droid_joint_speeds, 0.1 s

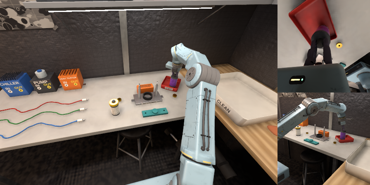R joints 30 50 25 53 -53 81 -160, 707 -263 964, 16 -19 -97, -78 -63 -1, 17. Torso joints 427. Base. Head -12 40. Camera 24 166 1425, 75 -16 -64, -21 -98 0

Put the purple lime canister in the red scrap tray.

[0.02, 0.02, 0.00, 0.15, 0.03, -0.19, 0.14, 0.85, 0.000, 0.000, 0.000, 0.00, 0.00, 0.00]
